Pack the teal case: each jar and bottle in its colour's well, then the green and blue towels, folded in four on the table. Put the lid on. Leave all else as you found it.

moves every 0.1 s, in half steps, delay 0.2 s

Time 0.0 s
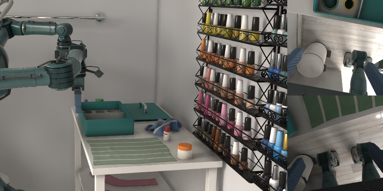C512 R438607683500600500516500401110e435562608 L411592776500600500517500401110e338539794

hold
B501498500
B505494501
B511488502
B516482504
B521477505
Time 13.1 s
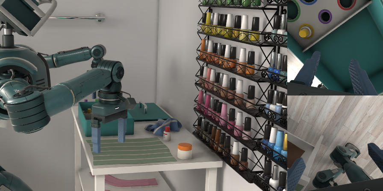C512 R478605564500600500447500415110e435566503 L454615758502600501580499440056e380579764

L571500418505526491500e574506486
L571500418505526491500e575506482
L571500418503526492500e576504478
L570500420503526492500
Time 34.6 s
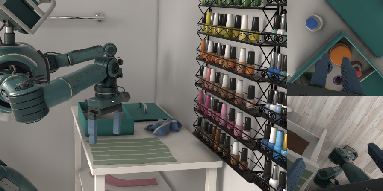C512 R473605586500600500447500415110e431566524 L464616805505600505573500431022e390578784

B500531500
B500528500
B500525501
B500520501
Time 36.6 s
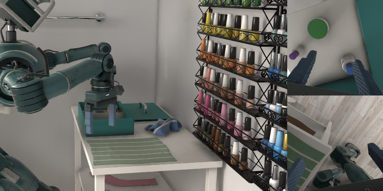C512 R468605609500600500447500415110e425566548 L452619837501600502596499474064e382578808

L471526541496458502500
L475534536499474502500
L481534528500490500500
L488520516
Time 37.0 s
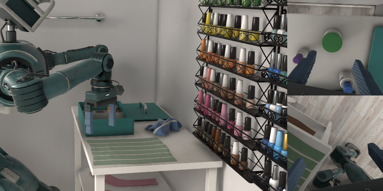C512 R468605609500600500447500415110e425566548 L446624845500600500600500506064e381578808

hold
L500500500
hold
L500504500
L502520501
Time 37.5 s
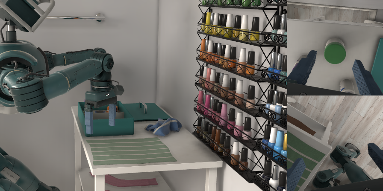C512 R468605609500600500447500415110e425566548 L444628848500600500600500508064e380579808

L502538501
L500544500
L500536500
L501522498
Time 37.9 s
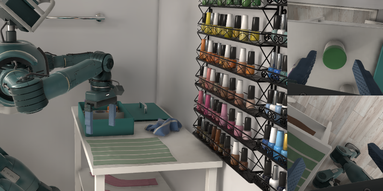C512 R468605609500600500447500415110e425566548 L444633848500600500600500508064e381581808

hold
hold
L500498500500498500464
hold
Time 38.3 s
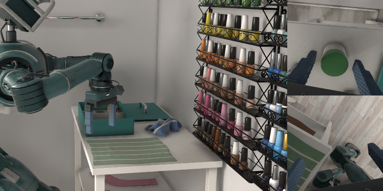C512 R468605609500600500447500415110e425566548 L444637848500600500600500508064e381582808

L500500500500500500500
hold
hold
hold
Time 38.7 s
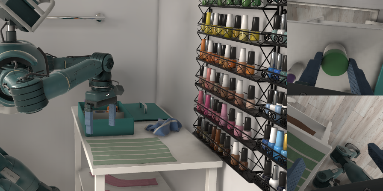C512 R468605609500600500447500415110e425566548 L444637848500600500600500508043e381582808

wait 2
L500472500
L500442497
L497418488500504500500
L495412474500508500500
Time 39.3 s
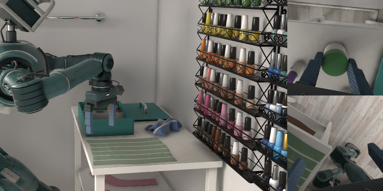C512 R468605609500600500447500415110e425566548 L444633848500600500600500508042e381582808

L492426448500514500500e469472507
L489448423500522500500e455474506
L485474408499528502500e452478503
L484490399497530500500
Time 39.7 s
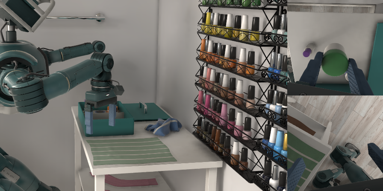C512 R468605609500600500447500415110e425566548 L443616840500600501600500500042e377576809

L486500398497528500500
L486502398499528502500
L486502398499530502500
L487502399497530500500
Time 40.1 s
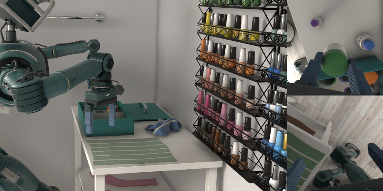C512 R468605609500600500447500415110e425566548 L440614818500600501598500478042e366571809

L487506399497528500500
L487516409499526502500
L491532440497518500500
L496542472498508499500
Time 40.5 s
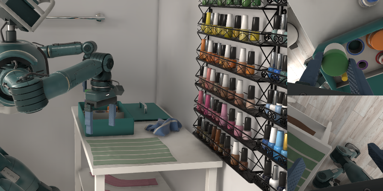C512 R468605609500600500447500415110e425566548 L436615796500600501591501458042e363570809

L499530492
hold
hold
L500500500
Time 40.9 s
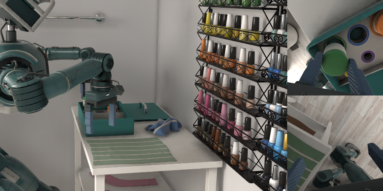C512 R468605609500600500447500415110e425566548 L435621791500600500588500452042e363570809

L500502500
L500514500
L502526501
L502530501
L500526500
L500522500
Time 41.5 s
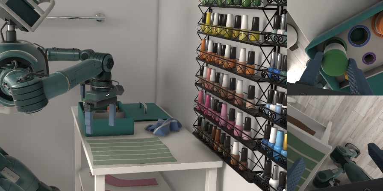C512 R468605609500600500447500415110e425566548 L436624791500600500588500452042e363571809

L500520500
L500524500
L500528500
L500528500
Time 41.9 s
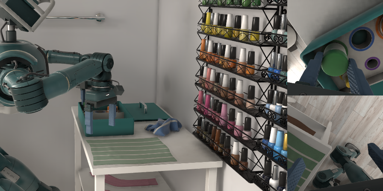C512 R468605609500600500447500415110e425566548 L436629791500600500588500452042e363571809

L500524500
L500514500
hold
hold
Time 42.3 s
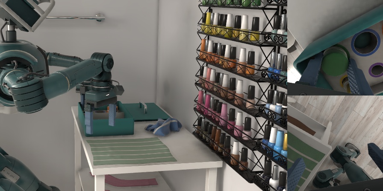C512 R468605609500600500447500415110e425566548 L436636791500600500588500452042e363572809

L500504500500500500510
L500504500500500500504
hold
hold
L500484500
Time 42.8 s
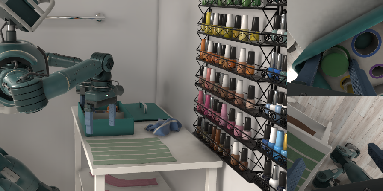C512 R468605609500600500447500415110e425566548 L436636791500600500588500452049e363572809

L500456500
L499430507
L498418516
L492440539499508502490
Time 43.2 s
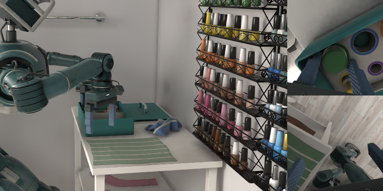C512 R468605609500600500447500415110e425566548 L436634791500600500588500452046e363572809

L485474575499522502500
L482500602500532500500
L481508607500538500500
L480510604500542500500
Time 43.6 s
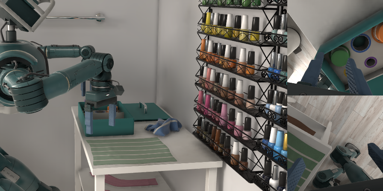C512 R468605609500600500447500415110e425566548 L434619800500600500584500446036e359568809

L482514605501540498500
L483520593501532498500
L488526571502518501500
L493524545502508501500
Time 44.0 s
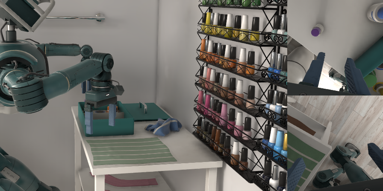C512 R468605609500600501447500415110e425566548 L430622823500600499564499423036e356565808

L498514516
hold
L500500500
hold
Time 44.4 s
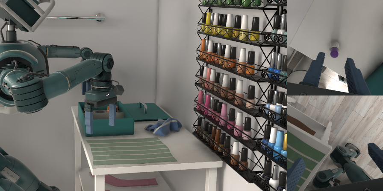C512 R468605609500600500447500415110e425566548 L428626834500600499557500418036e358566808

L499510502
L499528502
L500540503
L502540501
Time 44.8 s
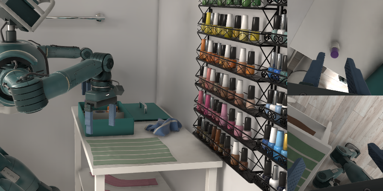C512 R468605609500600500447500415110e425566548 L428627834500600500557500418036e358566808

L500528500
hold
L500502500
L500500500501500498464
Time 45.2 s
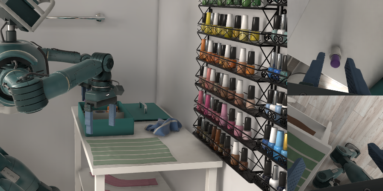C512 R468605609500600500447500415110e425566548 L428635834499600500557500418036e358568809

hold
hold
hold
hold
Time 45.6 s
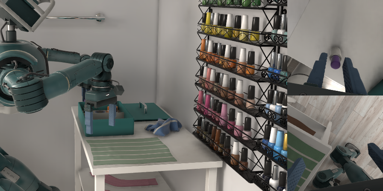C512 R468605609500600500447500415110e425566548 L428635834500600500557500418029e358567809

hold
hold
hold
L500474500
L501444498
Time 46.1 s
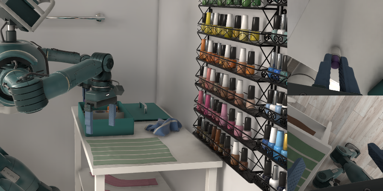C512 R468605609500600500447500415110e425566548 L428635834500600500557500418015e358567809

L506420489
L511416476499502502500
L520426455
L531448433500504500500
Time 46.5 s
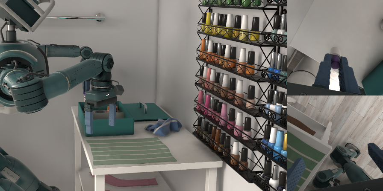C512 R468605609500600500447500415110e425566548 L429622833500600500557500418015e357566808

L538470418500506500500
L542490413499506502500
L543500412
L544502410498504499500e546524503
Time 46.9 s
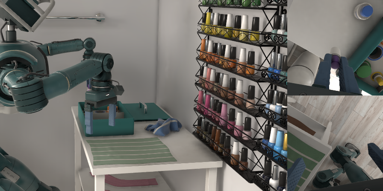C512 R468605609500600500447500415110e425566548 L436612818500600500554500416015e361568809

L543500409498506499500e553520500
L543500409500506500500
L541502411499506502500
L539506417499506502500
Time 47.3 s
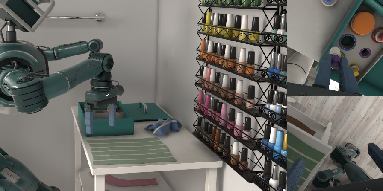C512 R468605609500600500447500415110e425566548 L445612798500600500551500414015e371574809

L534522433498504499500
L524542453
L511554476500502500500
L503548492
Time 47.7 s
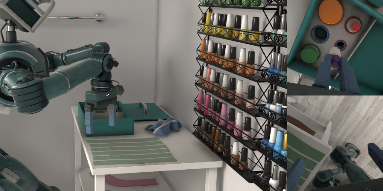C512 R468605609500600500447500415110e425566548 L453615781500600500548500413015e385580807

L500528500
L499510502
hold
hold
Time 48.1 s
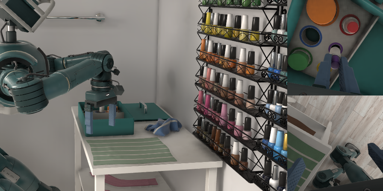C512 R468605609500600500447500415110e425566548 L454624779500600500548500412015e386584806

L501508498
L501516496
L501520496
L501518498
L500524500
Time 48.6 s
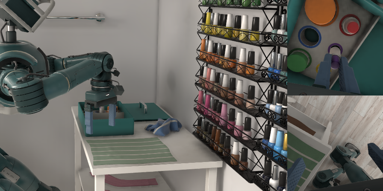C512 R468605609500600500447500415110e425566548 L454625779500600500548500412015e385584806

L500528500
L500528500
L500522500
L500514500
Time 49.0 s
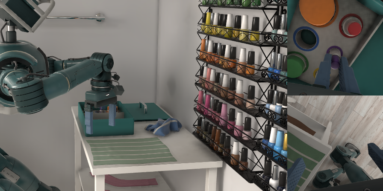C512 R468605609500600500447500415110e425566548 L454631779500600500548500412015e385586806

hold
hold
L500502500500500500510
L500502500500500500504
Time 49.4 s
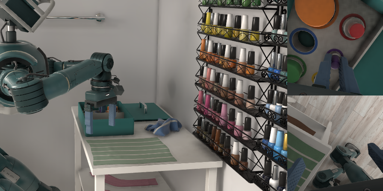C512 R468605609500600500447500415110e425566548 L454634779500600500548500412015e384587806

L500496500
L500470500
L500442503
L501424511
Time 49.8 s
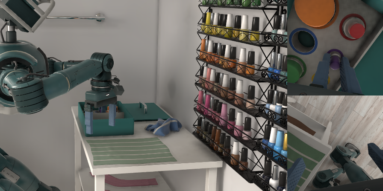C512 R468605609500600500447500415110e425566548 L454634779500600500548500412019e384587806

L503424525500500500525
L509458557498496499500
L516494591500492500500
L518512605500488500500
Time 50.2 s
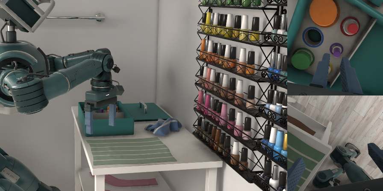C512 R468605609500600500447500415110e425566548 L454619781500600500548500412025e386583807

L518514607500486500500
L516516606501488498500
L517520602501488498500
L515524585
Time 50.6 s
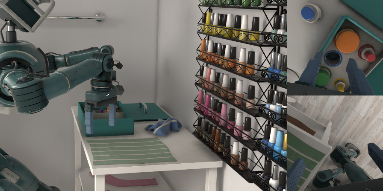C512 R468605609500600500447500415110e425566548 L458619802500600499555499416044e385582807

L512526560501496498500
L507516533
hold
hold
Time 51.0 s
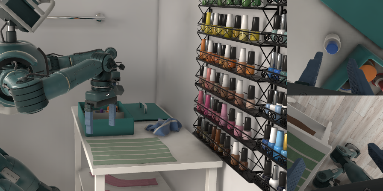C512 R468605609500600500447500415110e425566548 L461624821500600499560499420044e388582806

hold
L500520500
L500538500e497504500
L500544500
